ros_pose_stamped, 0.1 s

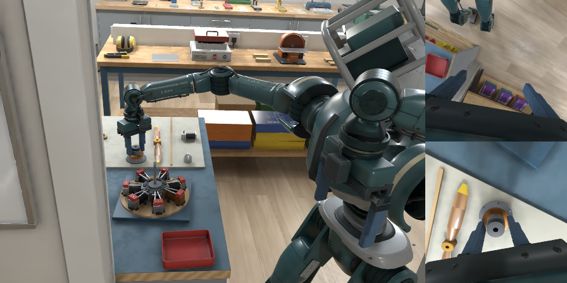R 506 -542 47, 0 0 -100, 91 41 0, 43. L 307 281 351, 0 0 -100, 0 100 0, 110. Base. Camera 698 673 743, -33 -82 -47, -94 34 6
right_pose: {position: {x: 0.5063, y: -0.5422, z: 0.0465}, orientation: {x: -0.545, y: -0.839, z: 0.002, w: 0.001}}
right_gripper: {position: 0.0427}
left_pose: {position: {x: 0.3067, y: 0.2812, z: 0.3513}, orientation: {x: 0.000, y: -1.000, z: 0.000, w: 0.000}}
left_gripper: {position: 0.1100}
base: {forward: 0.0000, left: 0.0000, turn_left: 0.000}

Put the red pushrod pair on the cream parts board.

right_pose: {position: {x: 0.5065, y: -0.5423, z: 0.0678}, orientation: {x: -0.545, y: -0.838, z: 0.001, w: 0.000}}
left_pose: {position: {x: 0.3067, y: 0.2813, z: 0.3514}, orientation: {x: 0.000, y: -1.000, z: 0.000, w: 0.000}}
base: {forward: 0.0000, left: -0.0002, turn_left: 0.000}
